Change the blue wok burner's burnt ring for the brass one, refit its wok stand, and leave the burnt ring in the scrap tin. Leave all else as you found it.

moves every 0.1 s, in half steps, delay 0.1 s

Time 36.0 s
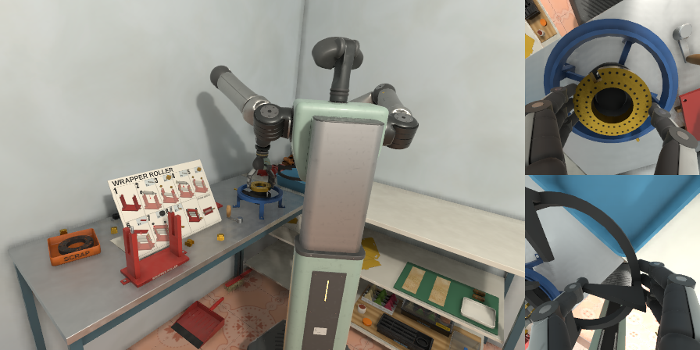C519 R577622633484599498598516511073t500455645i523541647m500546647r477542647e640512591 L505630594500600500407500464105t500561646i523443647m500439647r477445648e456504574

hold
hold
Lt500465499r500517501
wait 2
L502496499
hold
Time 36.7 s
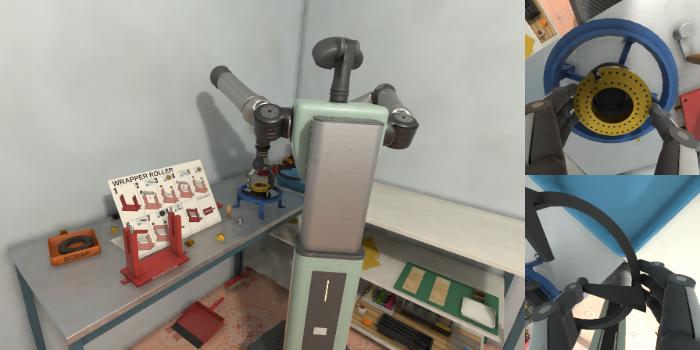C519 R577622633484599498598516511073t500455645i523541647m500546647r477542647e640512591 L505630594500600500406500465105t500562646i523443647m500439647r477445648e456504574

L503496498
hold
hold
L502498496
L502502499500498500500
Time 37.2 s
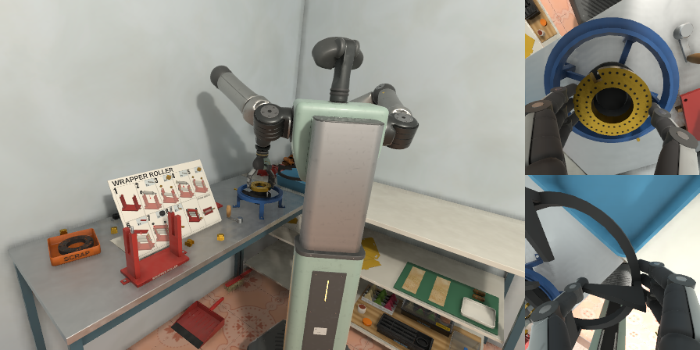C519 R577622633484599498598516511073t500455645i523541647m500546647r477542647e640512591 L505630594500600500406500465105t500562646i523443647m500439647r477445648e456504575

L503506501
L502508499
L502506499
L502506499
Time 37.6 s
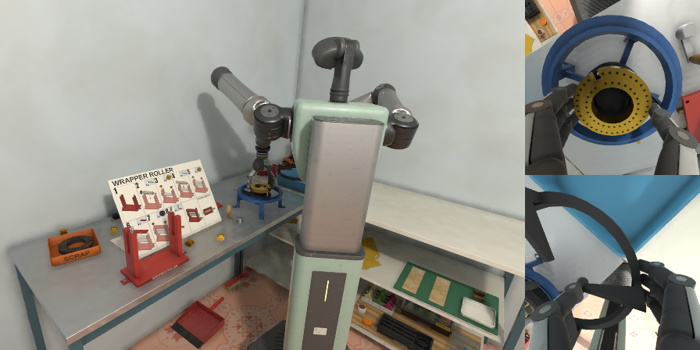C519 R577622633484599498598516511073t500455645i523541647m500546647r477542647e640512591 L505633594500600500407500464105t500562646i523443647m500439647r477445648e457506576

L502506496
L502506496
L502508496
L501508497
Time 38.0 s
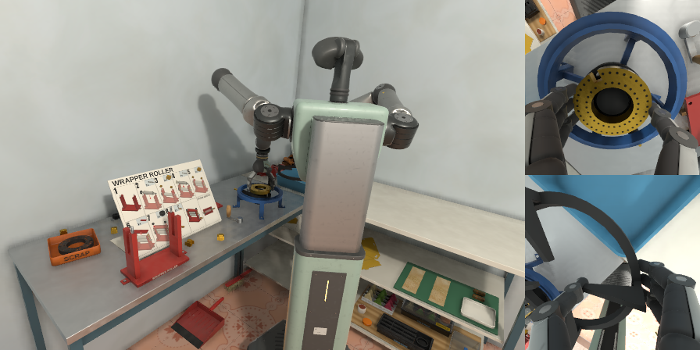C519 R577622633484599498598516511073t500455645i523541647m500546647r477542647e640512591 L505635594500600500407500464105t500562646i523443647m500439647r477445648e458508577

L501506497
L502506496
L502508496
L501508497
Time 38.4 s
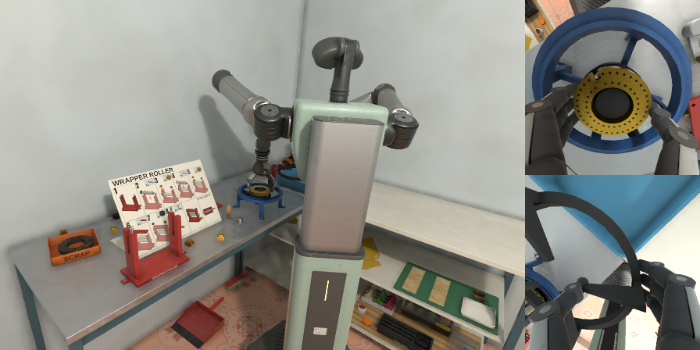C519 R577622633484599498598516511073t500455645i523541647m500546647r477542647e640512591 L505637594500600500407500464105t500562646i523443647m500439647r477445648e458509578

L502506499
L502506496
L502504496
hold
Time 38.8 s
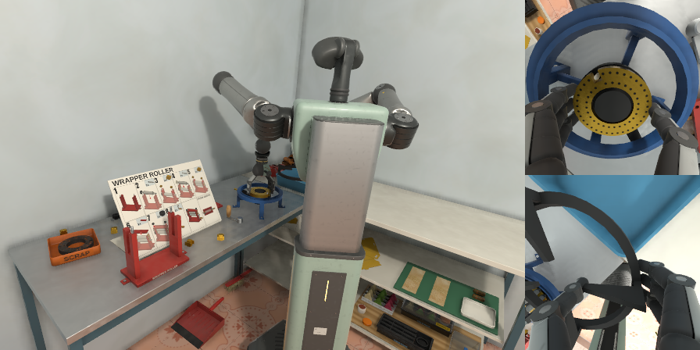C519 R577622633484599498598516511073t500455645i523541647m500546647r477542647e640512591 L505639594500600500407501464105t500562646i523443647m500439647r477445648e458510579

L501496497
hold
hold
hold
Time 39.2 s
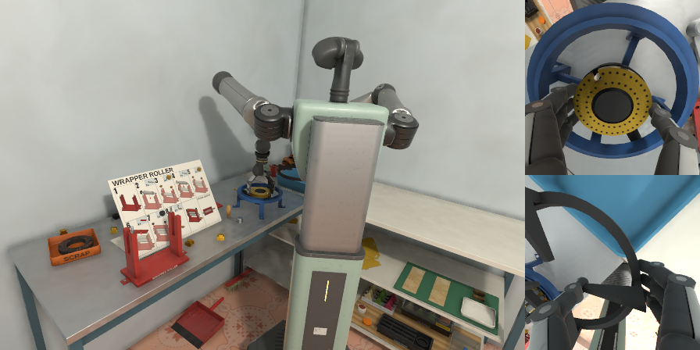C519 R577622633484599498598516511073t500455645i523541647m500546647r477542647e640512591 L505639594500600500407500464105t500562645i523443647m500439647r477445648e458510579

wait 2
L502500496t500477501i500512501m500515501r500511501
Lt500495501i500503501m500503501r500503501
Lt500501500i500499500m500499500r500499500
L501500497
Li500499500m500499500r500499500
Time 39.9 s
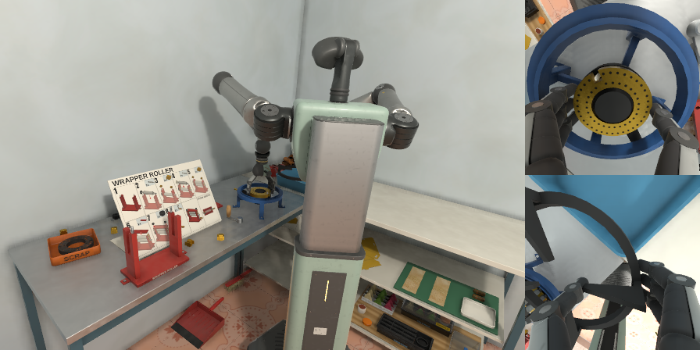C519 R577622633484599498598516511073t500455645i523541647m500546647r477542647e640512591 L505639594500600500407500464109t500564645i523442647m500438647r477443648e458510579

L502496499t500500501i500499500r500499500
L502476499t500503500i500496500m500496500r500496500
L499452498t500507500i500492500m500493500r500492500
L489432502t500507499i500491499m500492500r500490499
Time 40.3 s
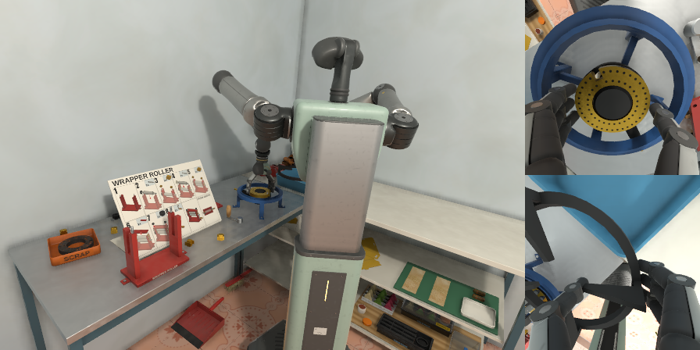C519 R577622633484599498598516511073t500455645i523541647m500546647r477542647e640512591 L505634595500600500407500464116t500567645i523438647m500433647r477439648e457507576

R499492494 L472426508t500504499m500496500r500492499
R484492482 L441448523t500501500m500500501
R464494469 L415480534m500502500
R439496456 L402496540i500499500
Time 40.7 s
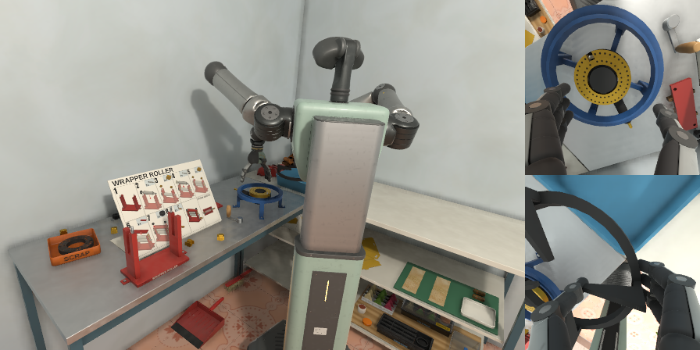C519 R574622630484599498598516510073t500455645i523541647m500546647r477542647e638512591 L493624600500600500407500464123t500571645i523432646m500430647r477432647e448502565

R420496444 L401498541
R412496435 L401498541r500499500
R411496430500500507500 L402496540
R412496432 L404494539
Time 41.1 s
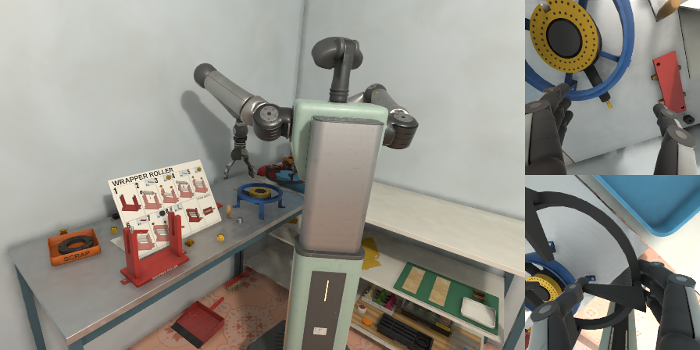C519 R555623617484599498598516511073t500455645i523541647m500546647r477542647e628513593 L471624609500600500407500464122t500571645i523431646m500431647r477431647e442504558

R414496434 L407494540
R414496434 L409496539
R414498434500500507500 L414496535
R415500436 L433496525
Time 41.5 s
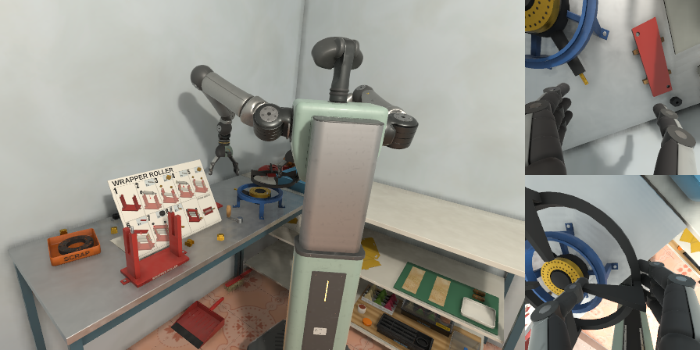C519 R536624603483599498598517511073t500455645i523541647m500546647r477542647e613516593 L450623618500600500407500464122t500571645i523431646m500431647r477431647e440506557

R426504443 L457496515
R452514462 L481496507
R482522483e469516496
R501516497e486514500
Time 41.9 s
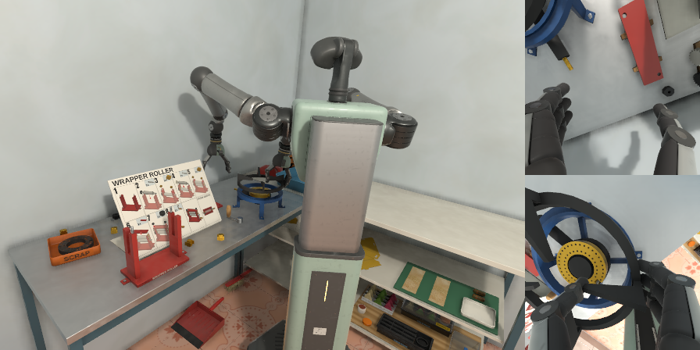C519 R524629595484599498598516511073t500455645i523541647m500546647r477542647e602519591 L444623620500600500407500464122t500571645i523431646m500431647r477431647e440507558

R503502498e497512502
Re502508503
hold
hold
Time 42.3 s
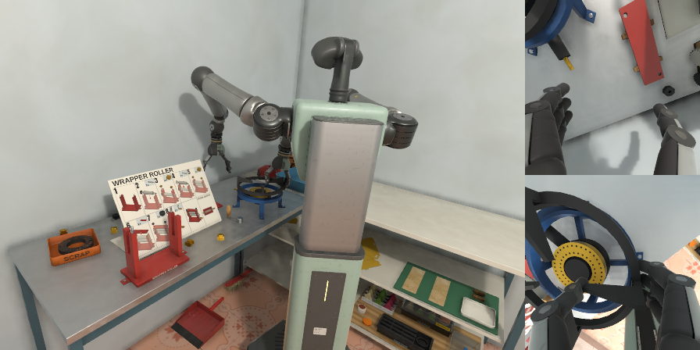C519 R524630595483599498598517510073t500455645i523541647m500546647r477542647e602520591 L444623620500600500407500464122t500571645i523431646m500431647r477431647e440506558

hold
hold
R502496496
R502502496
R503504498
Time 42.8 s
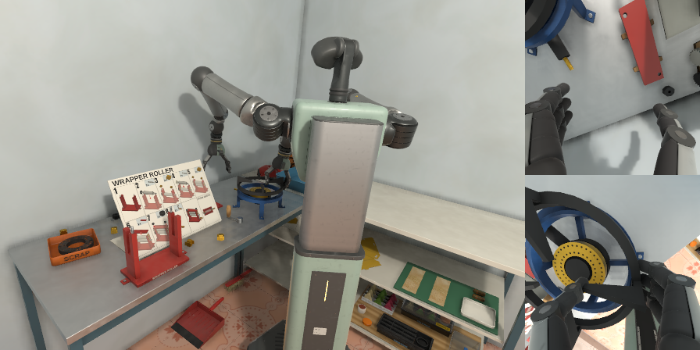C519 R524630594483599498598517511073t500455645i523541647m500546647r477542647e602521591 L444623620500600500407500464122t500571645i523431646m500431647r477431647e440506558

R503504498
R503502498
R503502498
R503502498
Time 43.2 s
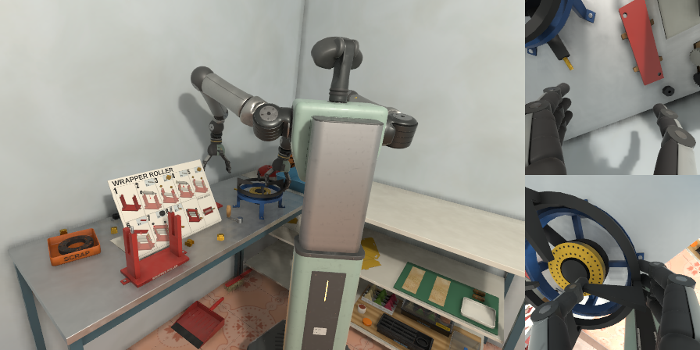C519 R525633595483599498598517511073t500455645i523541647m500546647r477542647e602522591 L444623620500600500407500464122t500571645i523431646m500431647r477431647e440506558

R502504496
R502504496
R503502498501502506500
R502502499
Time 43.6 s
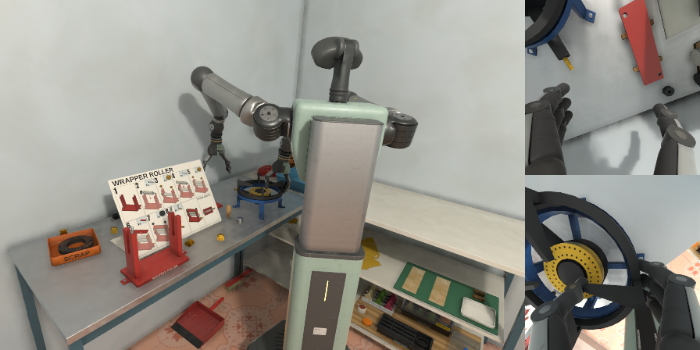C519 R525636594483599499598517510073t500455645i523541647m500546647r477542647e601524592 L444623620500600500407500464122t500571645i523431646m500431647r477431647e440506558

R502502499
hold
hold
hold
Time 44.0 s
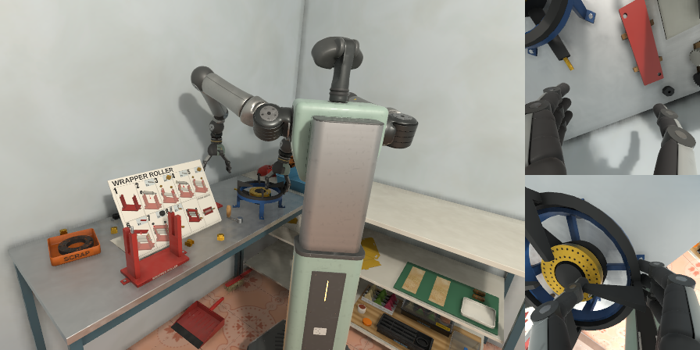C519 R525636595483599499598517510073t500455645i523541647m500546647r477542647e601524592 L444623620500600500407500464122t500571645i523431646m500431647r477431647e440507558

R501506497498500501500t500517498i500489499m500489499r500489499
Rt500499500i500500501m500500501r500499500
Ri500501500m500501500r500501500
hold
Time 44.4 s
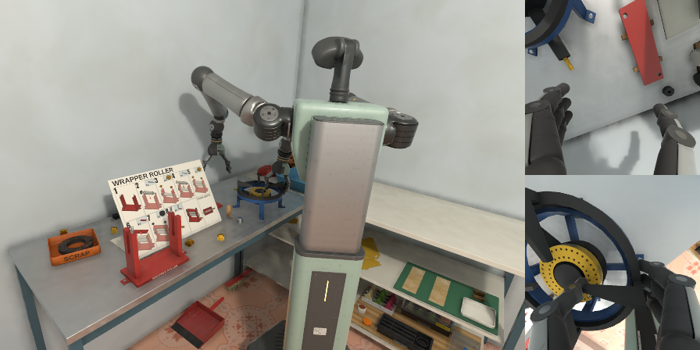C519 R525636595484599499598516510077t500453645i523543647m500548647r477543646e600524591 L444623620500600500407500464122t500571645i523431646m500431647r477431647e440507558

Rt500500501i500501500m500501500r500501500
R502502496501500502500t500499500
Rt500496500i500504500m500504500r500505500 L501496497
R502496496t500492500i500510500m500508500r500510500
